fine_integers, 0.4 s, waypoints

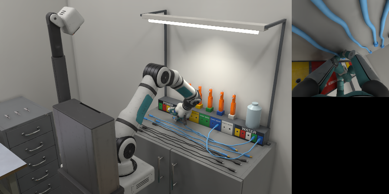R 686 210 13, 12 59 -80, 8 79 60, 39, tips 0 28 100, 8 -1 145, 16 22 108, -16 22 108, -9 -2 145. Base. Camera -586 -856 875, 63 67 -39, 72 -70 -3
68579,20987,1339,1798,28874,9659,3893,0,2818,9961,774,-109,14457,1612,2169,10828,-1602,2197,10814,-899,-163,14489,0,0,0

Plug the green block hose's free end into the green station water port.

68517,21058,1093,1797,28905,9623,3892,0,2809,9969,-716,-187,13432,1619,2168,10878,-1619,2195,10814,517,-241,13565,22,2,3
